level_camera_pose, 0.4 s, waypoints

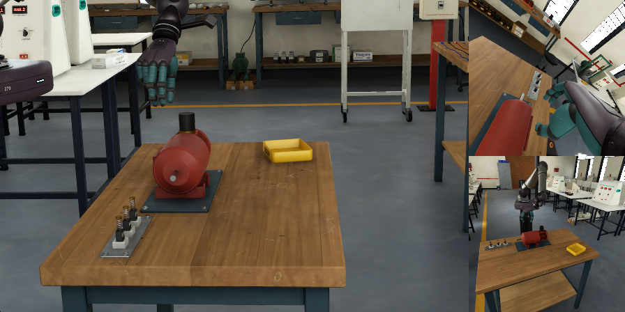R -165 302 1716, -1 100 -9, -26 -9 -96, 53, tips 15 13 124, 24 81 125, 6 81 125, -10 40 66, -21 39 59. Base. Camera 531, -1 25 97, 100 3 0
R459575679499600491474491404053t500500500i500500500m500500500r500500500l500500500 B500500500

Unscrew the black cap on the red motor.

R465576695497600497414496449053m500500501 B500499500
